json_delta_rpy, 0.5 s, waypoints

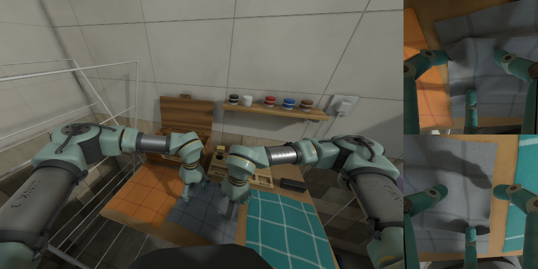R 395 -139 28, 5 -2 -100, -84 -55 -3, 75, tips 0 -42 146, 35 21 146, -46 27 148. L 468 10 28, 4 -2 -100, 5 -100 2, 71, tips 0 42 147, 35 -20 147, -42 -24 148. Base. Head -3 33. Camera 115 -6 532, 83 -5 -55, -6 -100 0

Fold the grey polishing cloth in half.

{"right": {"position": {"x": -28.9, "y": 13.8, "z": 14.6}, "rotation": {"roll": -2.7, "pitch": -5.0, "yaw": 0.1}, "grip": 0.59, "thumb": {"thumb_x": 0.0, "thumb_y": -7.8, "thumb_z": 0.0}, "index": {"index_x": 7.6, "index_y": 4.4, "index_z": 0.0}, "middle": {"middle_x": 3.5, "middle_y": -1.4, "middle_z": -0.6}}, "left": {"position": {"x": -10.9, "y": 6.3, "z": 12.7}, "rotation": {"roll": -2.8, "pitch": -4.9, "yaw": 0.1}, "grip": 0.58, "thumb": {"thumb_x": 0.0, "thumb_y": 8.2, "thumb_z": 0.0}, "index": {"index_x": 7.9, "index_y": -4.2, "index_z": 0.0}, "middle": {"middle_x": -2.1, "middle_y": -1.6, "middle_z": -1.0}}, "base": {"forward": 0.2, "left": -0.1, "turn_left": 0.0}}
